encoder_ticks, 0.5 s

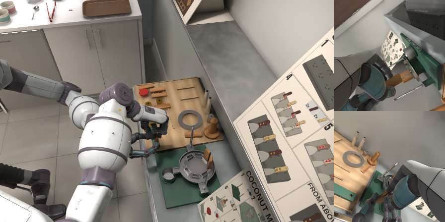R joints 116 43 -81 116 49 -94 72, 739 -122 194, 5 -15 -99, 99 -9 6, 0, tips 21 42 153, 25 67 155, 9 54 81. L joints 63 24 -56 121 -13 -41 -39, 723 -122 150, 100 -1 0, 1 100 -1, 27, tips 21 -35 154, 30 -82 155, 6 -82 155. Torso joints 419. Base. Camera 633 -705 1027, 16 63 -76, 98 -22 2
3365,2533,1122,3371,2610,974,2868,0,21,42,153,25,67,155,9,54,81,2764,2317,1407,3422,1904,1583,1604,27,21,-35,154,30,-82,155,6,-82,155,419,0,0,2048

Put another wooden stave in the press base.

3371,2505,1104,3295,2595,874,2995,0,23,53,150,27,55,151,9,55,79,2808,2375,1415,3477,2082,1486,1617,35,21,-31,154,30,-86,155,6,-85,155,418,0,0,2048
